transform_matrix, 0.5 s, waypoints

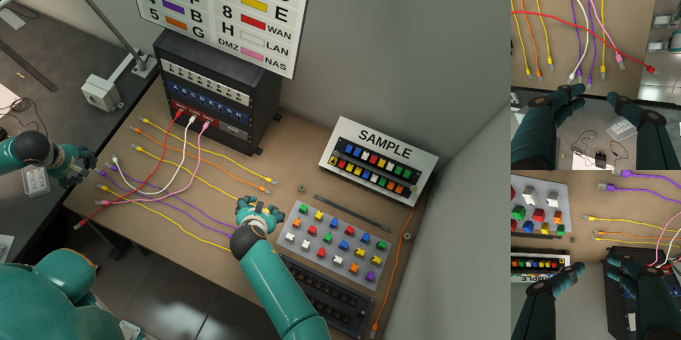R 507 -268 195, 62 15 -77, -23 97 0, 31, tips 0 -25 146, 12 24 147, -12 23 147. L 396 213 127, 24 0 -97, -97 4 -24, 31, tips 0 25 145, 12 -23 147, -12 -24 147. Base. Camera 159 -394 1171, 40 17 -90, 46 -89 3
right matrix: -0.752 -0.231 0.617 0.507 -0.177 0.973 0.149 -0.268 -0.635 0.003 -0.772 0.195; gripper: 0.031; thumb: 0.000 -0.025 0.146; index: 0.012 0.024 0.147; middle: -0.012 0.023 0.147
left matrix: -0.040 -0.969 0.244 0.396 -0.999 0.041 0.000 0.213 -0.010 -0.244 -0.970 0.127; gripper: 0.031; thumb: 0.000 0.025 0.145; index: 0.012 -0.023 0.147; middle: -0.012 -0.024 0.147
base: 0.000 0.000 0.000

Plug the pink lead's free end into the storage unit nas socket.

right matrix: -0.750 -0.231 0.619 0.508 -0.177 0.973 0.149 -0.268 -0.637 0.002 -0.771 0.196
left matrix: 0.554 -0.828 0.087 0.361 -0.832 -0.555 0.013 0.201 0.038 -0.079 -0.996 0.102; gripper: 0.032; thumb: 0.000 0.025 0.146; index: 0.012 -0.024 0.147
